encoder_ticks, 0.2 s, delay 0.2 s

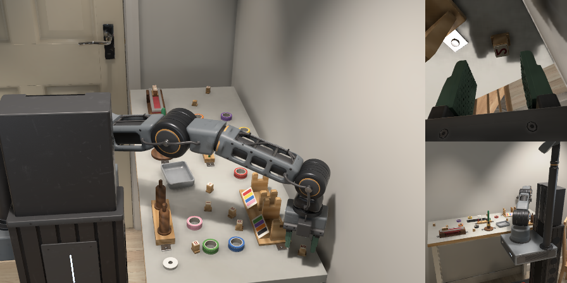R joints 120 66 36 0 78 -97, -261 -551 901, 0 0 -100, -39 -92 0, 50. Torso joints 462. Base. Camera -1121 -161 1729, 84 -15 -52, -15 -99 5
3417,2797,2455,2050,2939,942,50,462,0,0,2048

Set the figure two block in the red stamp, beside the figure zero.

3418,2811,2470,2051,2910,932,44,462,0,0,2048
